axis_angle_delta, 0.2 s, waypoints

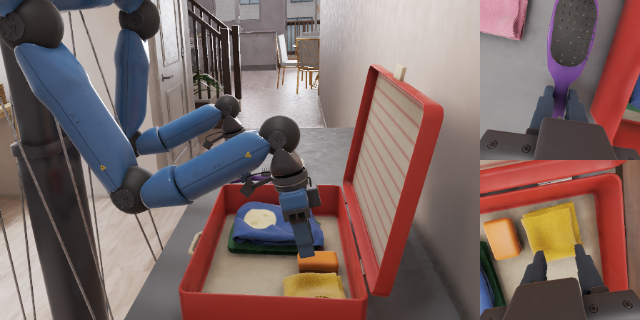R 587 -180 141, 23 -3 -97, 14 -99 6, 42. L 347 280 93, 21 5 -98, 18 -98 -1, 21. Base. Camera 673 -925 574, -26 91 -32, 96 26 -4

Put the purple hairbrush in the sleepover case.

right position: 0.0 -1.2 0.3; rotation: -0.79 0.42 0.44 1.1
left position: 2.0 -1.6 2.8; rotation: -0.26 -0.96 -0.05 0.4; gripper: 1.4
base: 0.0 0.0 0.0
